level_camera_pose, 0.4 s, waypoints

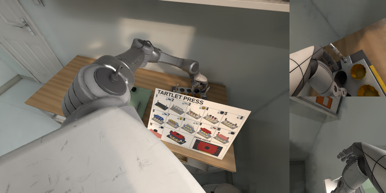R 620 105 -18, 0 100 0, 84 0 54, 104, tips 9 -10 133, 25 112 135, 7 113 135, -11 113 131. L 381 664 562, 0 100 0, -100 0 -6, 35, tips 13 -15 134, 16 -85 136, 7 -47 77, -11 -44 69. Base. Head 58 53. Camera 709, 0 80 60, 100 0 0
R655526246500600500584500554104t500500500i500500500m500500500r500500500 L595666390500600500400500494035t500500500i500500500m500500500r500500500 B500500500 E500500

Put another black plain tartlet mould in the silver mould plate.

L591647391500600500400500493034t500499500i500501500m500500502r500500502
